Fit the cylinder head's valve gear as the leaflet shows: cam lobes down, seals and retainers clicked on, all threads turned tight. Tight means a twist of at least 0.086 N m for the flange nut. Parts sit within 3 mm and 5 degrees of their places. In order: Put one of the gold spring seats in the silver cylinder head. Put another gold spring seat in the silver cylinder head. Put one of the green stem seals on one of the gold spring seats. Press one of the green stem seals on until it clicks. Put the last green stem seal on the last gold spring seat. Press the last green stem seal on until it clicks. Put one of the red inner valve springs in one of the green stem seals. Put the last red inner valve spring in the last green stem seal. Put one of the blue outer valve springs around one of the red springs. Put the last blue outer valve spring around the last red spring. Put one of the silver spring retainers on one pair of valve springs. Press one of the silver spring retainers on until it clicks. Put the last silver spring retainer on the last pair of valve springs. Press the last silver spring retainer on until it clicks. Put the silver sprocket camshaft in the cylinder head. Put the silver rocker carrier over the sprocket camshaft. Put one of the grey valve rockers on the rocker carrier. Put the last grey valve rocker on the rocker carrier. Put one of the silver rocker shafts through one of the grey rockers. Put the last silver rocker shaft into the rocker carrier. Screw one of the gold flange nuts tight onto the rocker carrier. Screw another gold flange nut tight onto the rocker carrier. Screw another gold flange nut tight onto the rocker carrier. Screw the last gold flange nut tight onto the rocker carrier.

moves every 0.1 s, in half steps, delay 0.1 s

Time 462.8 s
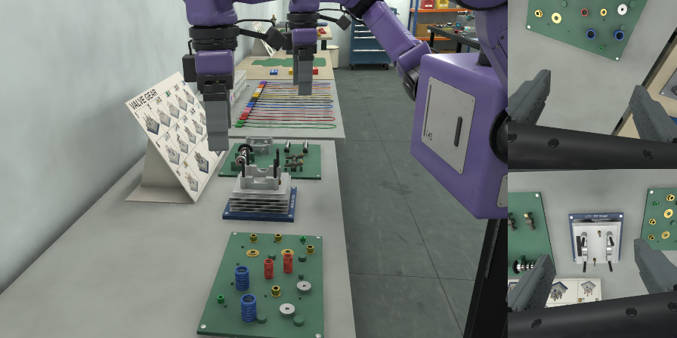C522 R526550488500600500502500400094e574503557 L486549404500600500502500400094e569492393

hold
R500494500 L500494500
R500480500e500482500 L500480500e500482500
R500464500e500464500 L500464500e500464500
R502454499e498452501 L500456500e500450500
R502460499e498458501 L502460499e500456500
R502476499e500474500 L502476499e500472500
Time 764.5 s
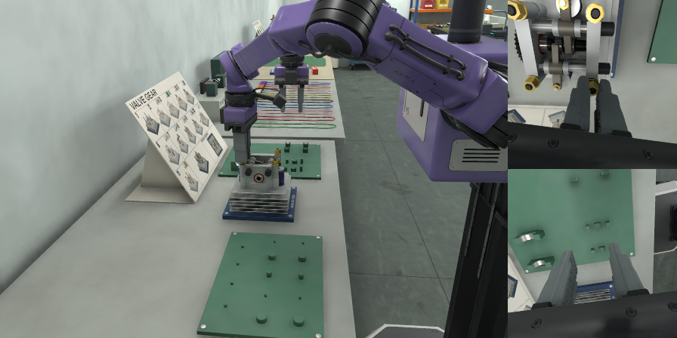C522 R526580554500600501599500485040e594517603 L491589482499600500460500408012e532508413

L501502497499646498500e477554471
L499502498500646500500
L499502498500648500500e481554480
L499502498500646500500
L499502498500646500500e485554485
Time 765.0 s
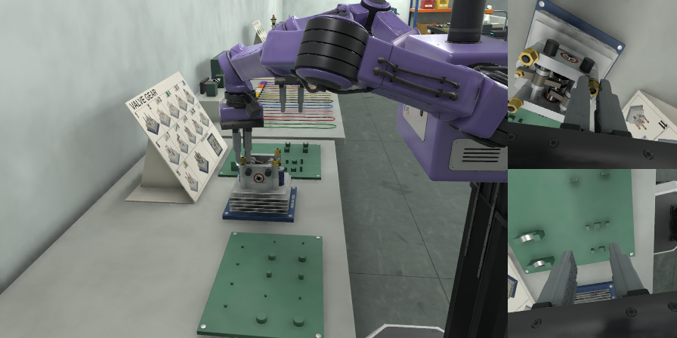C522 R526580554500600501599500485040e594517603 L491589482500600500400500496012e527519407

L499502498500646500500
L499502498500648500500e489550489
L499502498500648500500e490550491
L499502498500646500500
L499502498500646500500e492550497
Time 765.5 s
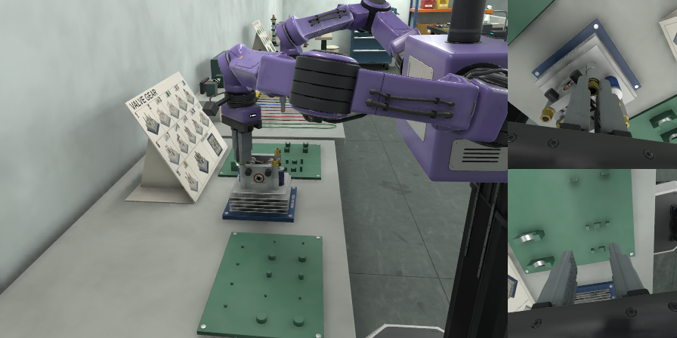C522 R526580554500600501599500485040e594517603 L491589482500600500453500588012e525529405

L499502498500646500500
L499502498500646500500e495554498
L499502498500646500500
L499502498500646500500e495550504
L499502498500648500500
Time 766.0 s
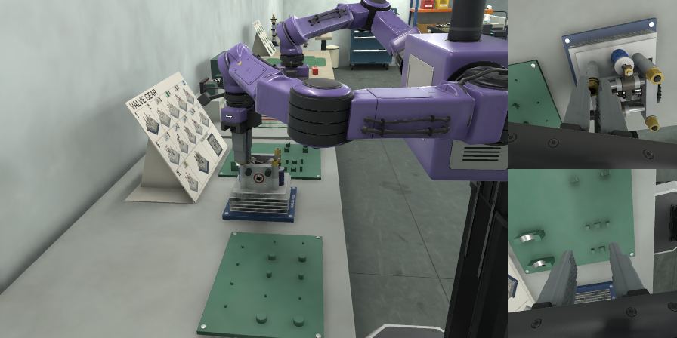C522 R526580554500600501599500485040e594517603 L491589482500600500559500581012e523540404

L499502498500648500500e500556506
L499502498500648500500e502562510
L499502498500638500500
L499502498500596500500
L499502498500550500500
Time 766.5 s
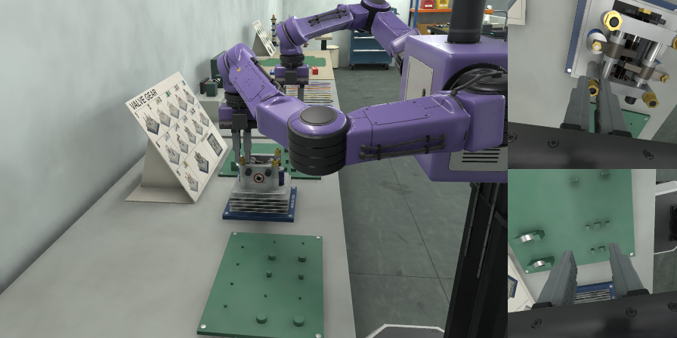C522 R526580554500600500599500485040e594517603 L491589482500600500599500486012e523551406

hold
hold
hold
L499502498500494500510
L499502498500482500507
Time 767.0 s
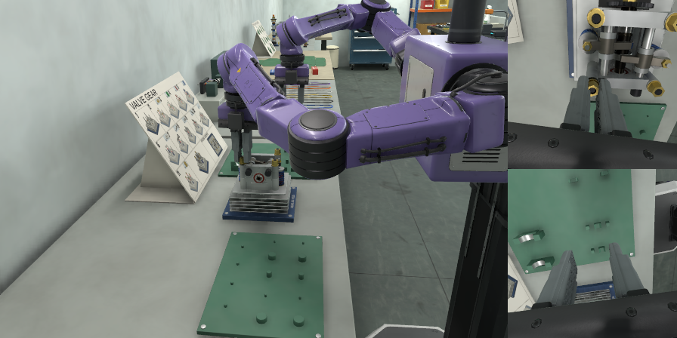C522 R526580554500600501599500485040e594517603 L491589482500600500596500472012e524553406

L500502500500440500500e499490498
L503498501500398500500
L503498501500368500500
L500498500500358500500e498452490
L499500498500354500500
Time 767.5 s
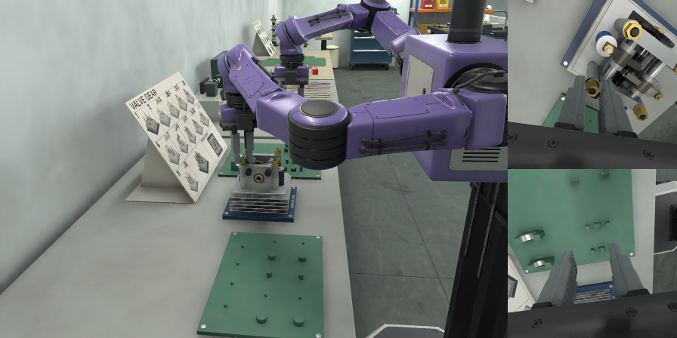C522 R526580554500600501599500485040e594517603 L491589481500600500594500534019e523549405

L499500498500354500500e501462493
L500498500500354500500
L500498500500354500500e503460497
L500498500500354500500
L500500500500354500500e505452502
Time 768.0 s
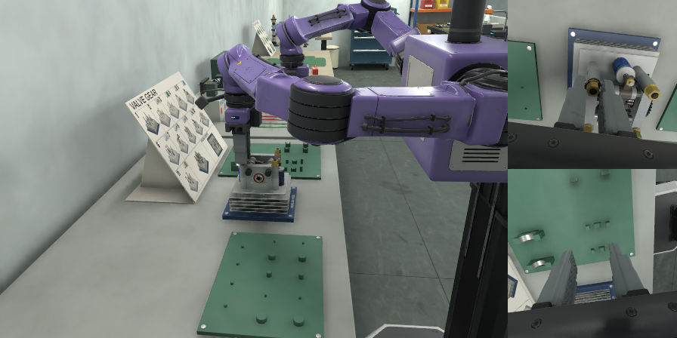C522 R526580554500600501599500485040e594517603 L491589481500600500511500599019e524539404

L500500500500356500500e507452501
L500500500500356500500e507456506
L502498499500354500500
L500498500500354500500e510452509
L500498500500354500500
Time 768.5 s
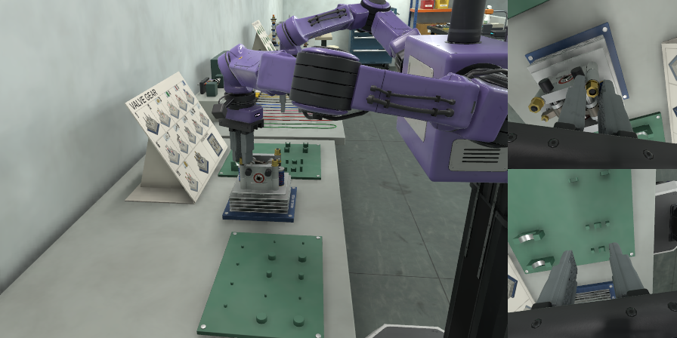C522 R526580554500600501599500485040e594517603 L491589481500600500416500554019e525528405

L500498500500354500500e512456512
L500498500500354500500
L502500499500356500500e513458516
L500500500500356500500
L500500500500354500500e518456521
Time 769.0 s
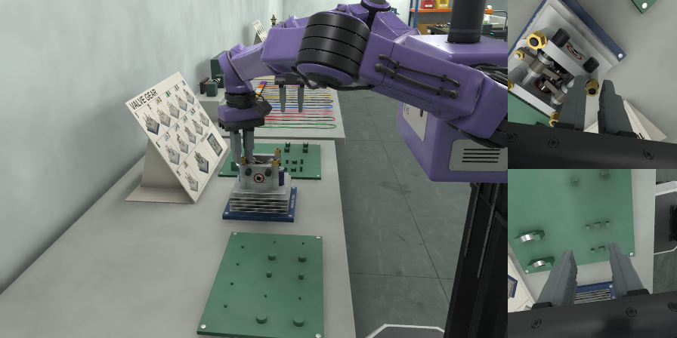C522 R526580554500600501599500485040e594517603 L491589481500600500415500448019e528517408

L500498500500354500500
L500498500502354499500e522454526
L500498500502354499500
L500500500500356500500e527456532
L499500498500356500500
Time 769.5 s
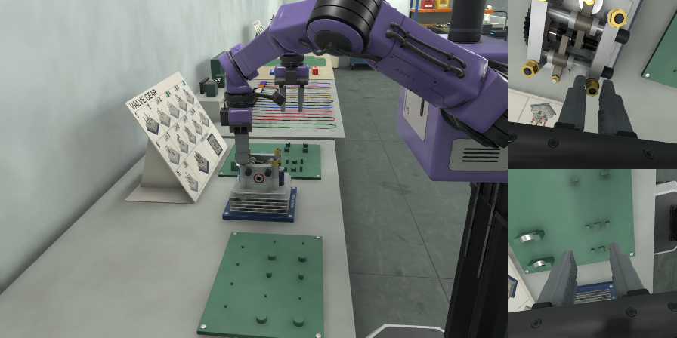C522 R526580554500600501599500485040e594517603 L491589482500600500509500400019e533507413

L500498500500356500500e530462540
L500498500500354500500
L500498500500362500500e531468541
L499498498500404500500
L499498498500452500500
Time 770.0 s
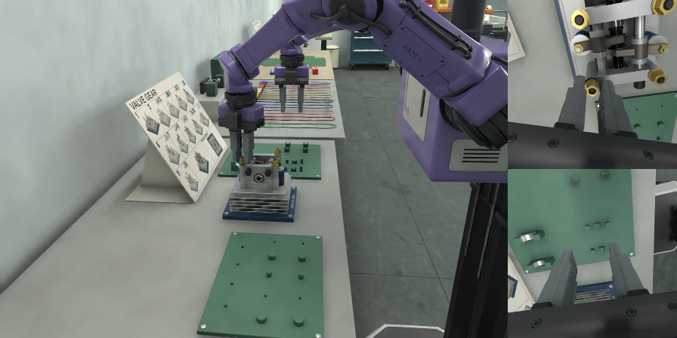C522 R526580554500600501599500485040e594517603 L491589482500600500592500461019e539498423

hold
hold
hold
L500500500500506500488
L500500500500516500500
